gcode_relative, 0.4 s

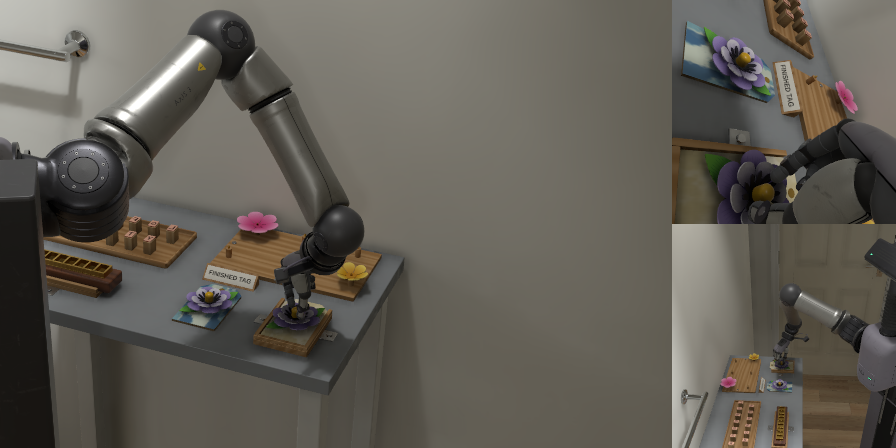R 234 -454 840, 0 -1 -100, 96 26 0, 11, tips 13 22 105, 13 55 105, 6 37 59, -8 34 54. Base. Camera -1149 -189 1753, 86 -20 -48, -19 -98 5

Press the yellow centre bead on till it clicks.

G91 G1 X-0.4 Y0.5 Z7.3 A0.0 B0.0 C0.0 S9.1
M100 (thumb) -0.1 2.0 -0.1
M100 (index) 0.2 -1.2 0.0
M100 (middle) 0.0 -0.2 1.6
